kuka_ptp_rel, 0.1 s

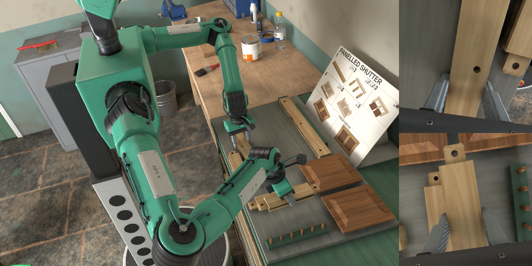R joints 39 79 -60 125 56 -64 47, 478 -393 979, 34 2 -94, 6 -100 0, 44. L joints 80 13 -111 107 -107 71 -167, 426 -27 914, 0 0 -100, -100 -8 0, 45. Torso joints 765. Base. Camera 216 -1058 1870, 4 77 -64, 97 -19 -18

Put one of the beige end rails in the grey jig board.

R: PTP_REL {A1 0.06, A2 -0.71, A3 -0.01, A4 0.20, A5 -0.49, A6 -0.66, A7 0.59}
R: GRIP(34.4)
L: PTP_REL {A1 0.07, A2 -0.18, A3 -0.06, A4 -0.11, A5 0.09, A6 0.21, A7 -0.03}
L: GRIP(34.5)
